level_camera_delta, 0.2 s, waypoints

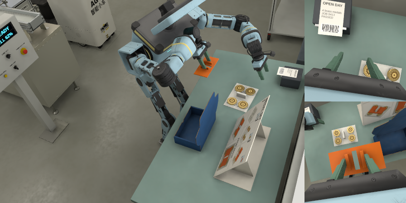R 134 1131 1299, 33 92 -20, -53 0 -85, 55. L 496 1317 1345, 33 92 -21, -55 0 -84, 71. Base. Camera 1423, -12 73 67, 99 16 0

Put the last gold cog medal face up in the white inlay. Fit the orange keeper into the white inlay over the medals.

R527483552500500500490 L500500500501500501500 B500500500
